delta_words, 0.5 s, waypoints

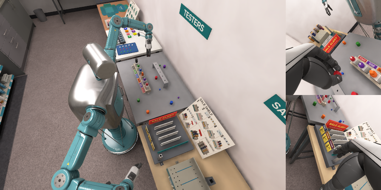R -73 926 54, 0 100 0, 54 0 84, 96, tips 15 -12 123, 21 106 124, 4 106 125. L 33 809 1007, 1 100 -5, -12 5 99, 7, tips 16 -36 124, 24 -58 126, 6 -58 125. Base. Camera 1114, -2 83 56, 100 2 0

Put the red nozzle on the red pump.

R right 0 tipaway 0 L left 6 down 1 near 89 cw 38 close 7t501494498i499503499m500502499 B500500500
